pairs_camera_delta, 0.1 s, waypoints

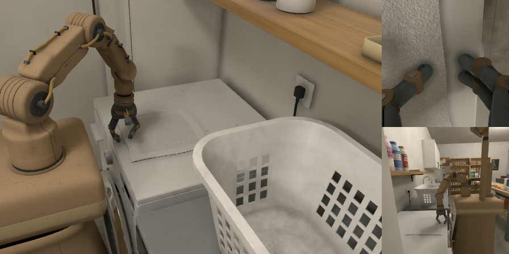R -214 30 1168, -9 85 52, -93 11 -35, 24, tips 0 -20 122, 10 19 123, -10 19 123. Camera 679, 3 -84 -54

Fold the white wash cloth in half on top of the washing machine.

position x=-26 y=+11 z=-8 rotation rx=+2.6 ry=+4.3 rz=-6.6 grip=+1 thumb thumb_x=+0 thumb_y=-1 thumb_z=+1 index index_x=+0 index_y=+0 index_z=+0 middle middle_x=+0 middle_y=+0 middle_z=+0
